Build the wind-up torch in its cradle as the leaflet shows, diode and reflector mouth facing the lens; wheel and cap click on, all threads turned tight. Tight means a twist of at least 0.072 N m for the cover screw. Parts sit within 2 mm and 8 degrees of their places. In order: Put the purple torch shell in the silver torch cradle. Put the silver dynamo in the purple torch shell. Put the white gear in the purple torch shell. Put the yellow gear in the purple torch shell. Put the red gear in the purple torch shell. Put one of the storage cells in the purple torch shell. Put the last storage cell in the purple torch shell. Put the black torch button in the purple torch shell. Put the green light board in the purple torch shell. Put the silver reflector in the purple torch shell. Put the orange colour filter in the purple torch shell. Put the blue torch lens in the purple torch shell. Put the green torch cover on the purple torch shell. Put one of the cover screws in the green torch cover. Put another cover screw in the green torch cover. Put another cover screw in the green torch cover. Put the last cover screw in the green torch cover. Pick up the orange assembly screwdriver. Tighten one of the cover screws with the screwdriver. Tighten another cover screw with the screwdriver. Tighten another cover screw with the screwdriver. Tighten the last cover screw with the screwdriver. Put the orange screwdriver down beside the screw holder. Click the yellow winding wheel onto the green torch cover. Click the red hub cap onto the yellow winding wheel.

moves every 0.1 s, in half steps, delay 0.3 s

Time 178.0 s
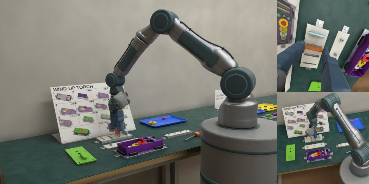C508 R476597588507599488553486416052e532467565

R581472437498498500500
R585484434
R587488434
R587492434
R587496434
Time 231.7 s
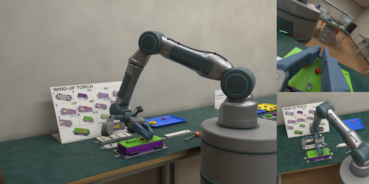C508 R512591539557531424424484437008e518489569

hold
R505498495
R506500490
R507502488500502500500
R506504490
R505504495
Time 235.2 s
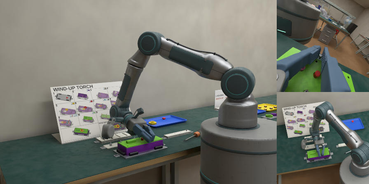C508 R513593537557530424424484437008e517490568

hold
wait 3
R504494499
R502490500
R500486500500500502500
R500486498
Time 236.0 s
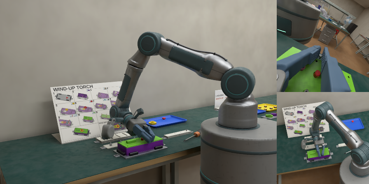C508 R513593537557530424424484437008e517490568

R500490498
R502494500498502500500
hold
hold
hold
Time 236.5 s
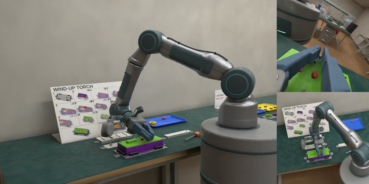C508 R512591537557531424424484437008e518488567

R503502497
R503506497502498500500
R503508497
R503506497
R504506499
R504506499
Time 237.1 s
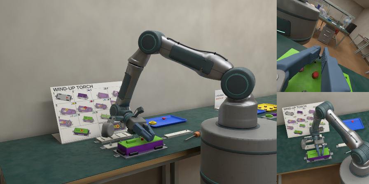C508 R513592536557531424424484437008e518489567

R502506500
R502498500
hold
hold
hold
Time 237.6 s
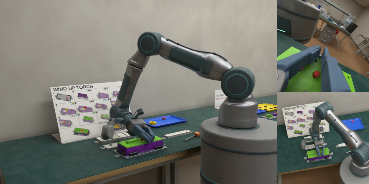C508 R513594536557531424424484437008e517490567

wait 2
R502492500
R502486501
R500484508504502491500
R498488517506502482500
R495494520507500478500
R496498517507500480500
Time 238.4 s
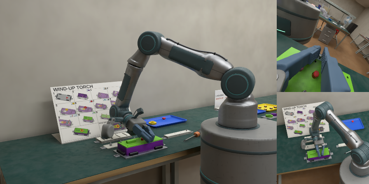C508 R513593536557531424424484437008e517489567

R498498511
hold
R504496499500500500500
hold
R502498500
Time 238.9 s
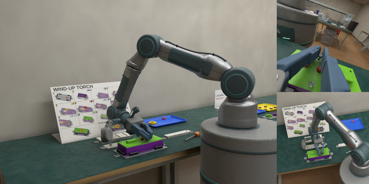C508 R511591540561526425423500437008e516493569

R504502501
R504504501
R506506499
R504504499
R504502499
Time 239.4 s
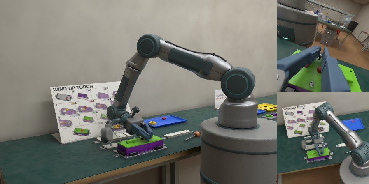C508 R511592540561526425423500437008e516493569

hold
R502498500
hold
hold
hold
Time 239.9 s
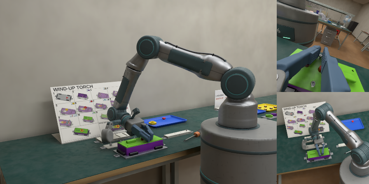C508 R512593540561526425423500437008e516494569

hold
R502498500
R502500500
hold
R502500500
hold
hold
hold
R504498499
hold
hold
R504498499
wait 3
R502500500
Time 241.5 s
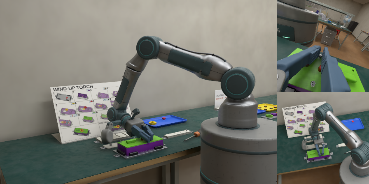C508 R512593540561526425423500437008e516494569

hold
hold
R502498500
hold
hold
hold
R502498500500500500504
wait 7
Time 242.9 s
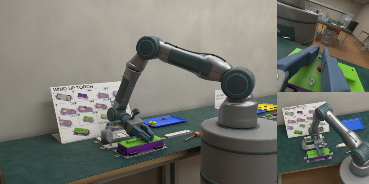C508 R512593540561526425423500437012e516494569

hold
hold
hold
hold
hold
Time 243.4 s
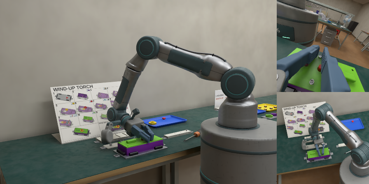C508 R512593540561526425423500437012e516494569

hold
R504498501500500500504
R504496499
R501494498
R501488498
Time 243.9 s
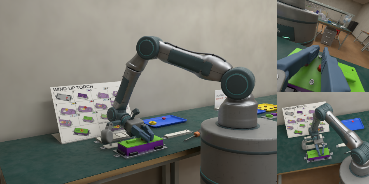C508 R512593540561526425423500437012e516494569

R505478503
R520462522499500502500
R538450544499500504500
R556454569499500506500
R568468584499500506500
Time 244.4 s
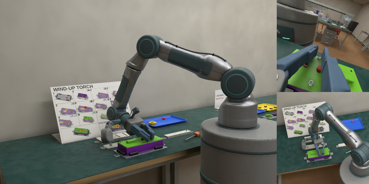C508 R512591540561526425423500437016e516493568

R574480593499498504500
R574488595499498504500
R574494593499498504500
R576500595499498504500
R576504595501498504500
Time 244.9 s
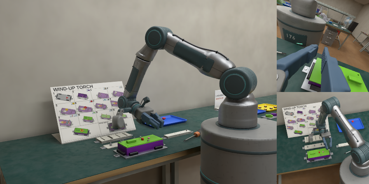C508 R525583557559528425422496437016e528483579

R576508595501498504500
R576514593
R574520593499498502500
R574528591499498502500
R571536588499498502500
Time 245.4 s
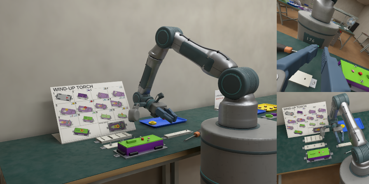C508 R543583581558530424422492437016e541483594

R558550570
R541558550
R521542526500496500500
hold
hold
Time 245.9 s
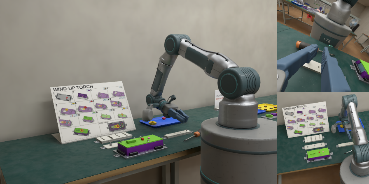C508 R560591604557530424422490438016e552493608

hold
hold
hold
hold
R499498496
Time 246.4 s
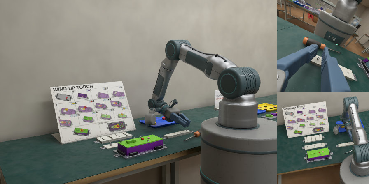C508 R563596607558530425423490437016e553498611

hold
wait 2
R508512490500502502496
R513526485
R513528487
R507520494
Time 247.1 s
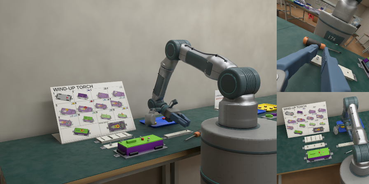C508 R563597607558530425423490437016e553498611

hold
hold
hold
R501500498500500500496
hold
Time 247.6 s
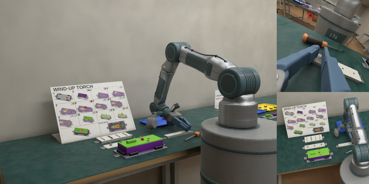C508 R565602605557531424423489437012e553501612

hold
hold
R500498498
hold
R500490498
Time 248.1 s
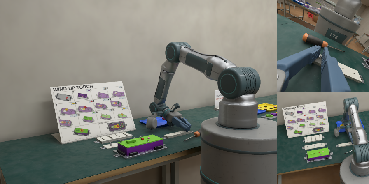C508 R565602605558531424423489437008e553501612

R500476498
R490458486500502502500
R472440468501506504500
R448434447501512506500
R432442430501514506500
R422458418501514506500
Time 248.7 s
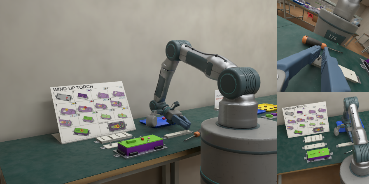C508 R564598604557531424423489438008e553497611

R418470415499516504500
R415476414499516504500
R415480414499516504500
R415482414499516504500
R415486414499518502500
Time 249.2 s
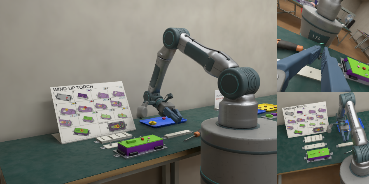C508 R548586587547535419417486446008e548483600

R415490414499518502500
R415494412499518502500
R415496414497518503500
R415496414496518501500
R415500414498518500500
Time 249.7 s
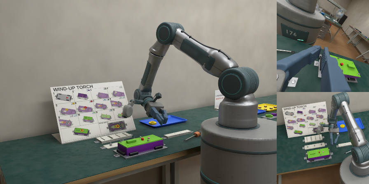C508 R526582566535535413411484457008e539478588

R415504414498518500500
R415510414496520499500
R416516415496520499500
R426526423496518499500
R439536436498516499500
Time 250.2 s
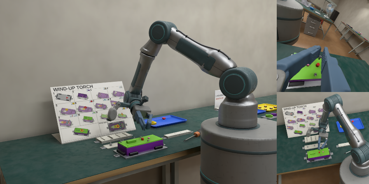C508 R505582544523534409406483470008e530478577

R459534458498512499500
R481520480
R497506495500504500500
hold
hold
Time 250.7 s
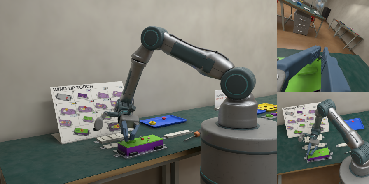C508 R488589526512531406403484483008e521485569

hold
hold
R504498501
hold
hold
hold
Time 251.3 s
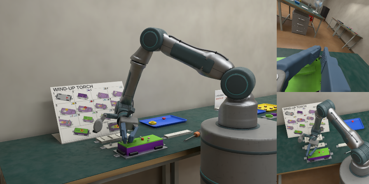C508 R487590526510531405402484485008e520486568

R507500502
R509504504
R509506502
R504504501
hold
hold
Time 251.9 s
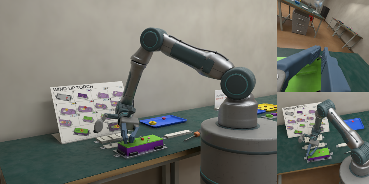C508 R488590526510531405402484485008e520486569

R504498499
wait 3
R502498500
R501500498
R501502498
R501504498
R502504500
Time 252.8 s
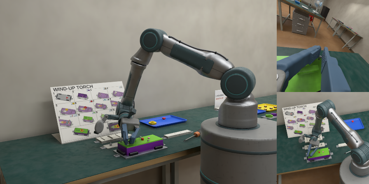C508 R488591526510531405402484485008e520486569

R504504499
R504504499
hold
R502498500
hold
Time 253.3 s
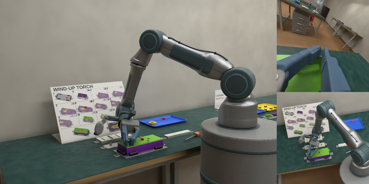C508 R488593526510531405402484485008e519488569

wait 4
R502496500498500500509
hold
hold
R504502501
hold
R502498501
hold
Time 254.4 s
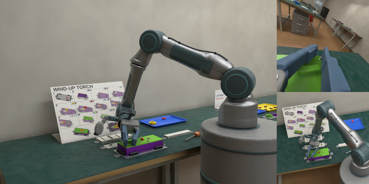C508 R488593526510530405402484485017e519488569

R502490500
R502482500
R502482500
hold
hold
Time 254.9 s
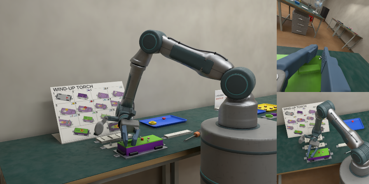C508 R488592526510530405402484485017e519488569

hold
hold
hold
hold
hold
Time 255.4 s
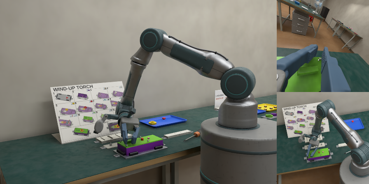C508 R488590526510530405402484485017e520486569

R523478519510508498537
R546462538519516495500
R570458559525522494500
R581472569527522491500
R586484576527522491500
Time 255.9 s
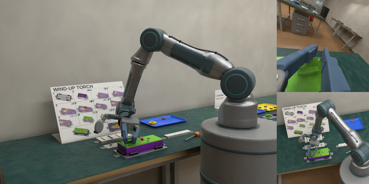C508 R489590527509532406402485486017e522484569

R589488577527522491500
R591492577526522490500
R591494577526522488500
R591498577528524487500
R591500579528524487500
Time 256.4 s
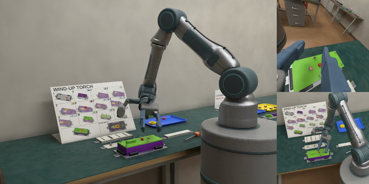C508 R508583544492552415400492504054e544463576

R591502579526524488500
R589506579526522488500
R589506579525522486500
R591508579525524486500
R591510579525524486500
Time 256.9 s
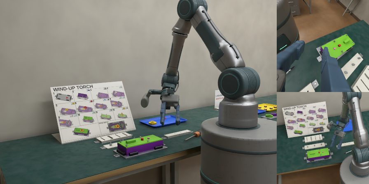C508 R530583564481570432403499525054e566450578

R591512579525524486500
R589514579525524484500
R591518579523524484500
R591524577523524484500
R588530575523524484500
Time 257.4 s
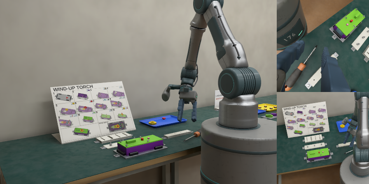C508 R553585584477585452411501545054e583444577

R573540563521522487500
R557546550518518488500
R531534527512510491500
R513514509507504494500
R501500498
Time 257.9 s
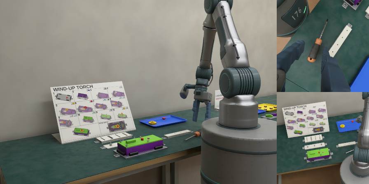C508 R574592603479594474423500564054e594445581

hold
hold
hold
R498498499
hold
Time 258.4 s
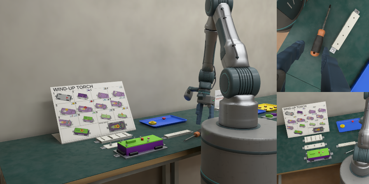C508 R579597607482596480426500567054e595447584

R497498497
hold
hold
hold
R499510494486502501489
R498524490472504503500
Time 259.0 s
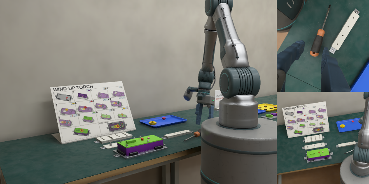C508 R578597607482596480426500567054e595447584

R496532491464506503500
R496530491468506504500
R499528488480504503500
R505526488
R504516493
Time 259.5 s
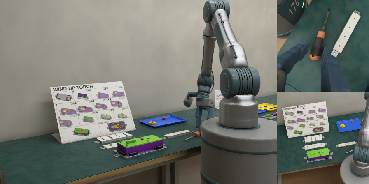C508 R577602606480590463428512568043e595453593

hold
R500498498
hold
hold
hold
R500498498500500500485
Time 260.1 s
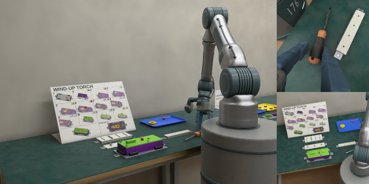C508 R578606604478588458429515568043e596460600

hold
hold
hold
R500488498
R500472498500500500493
R496448501506488501504
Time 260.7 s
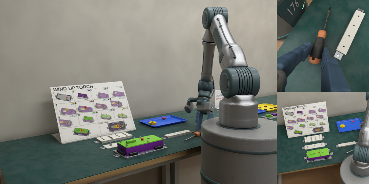C508 R578606604478588457429516568033e596460600

R489424507515468503500
R476414518524454505500
R460416528528446504500
R446426540528444504500
R435436547528444504500
